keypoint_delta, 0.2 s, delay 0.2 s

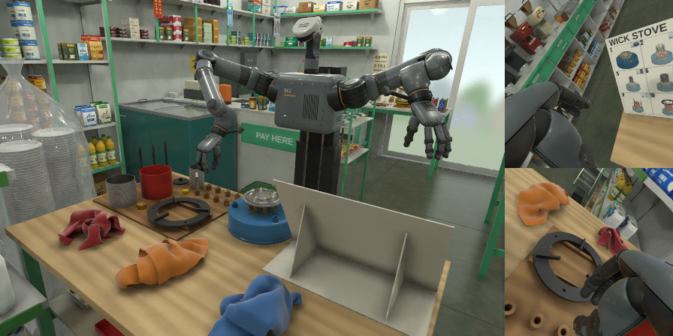R -162 430 1215, 0 100 -1, -69 -1 -72, 24, tips 17 27 123, 25 67 125, 6 67 124, -13 41 67. L 489 247 901, 0 100 0, -18 0 98, 96, tips 17 13 122, 29 -106 123, 6 -107 125, -18 -107 121. Camera 579, 1 33 94, 100 -2 0

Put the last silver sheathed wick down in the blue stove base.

R446508538511499501493501508t500499500i500500500m500500500r500500500 L500500500
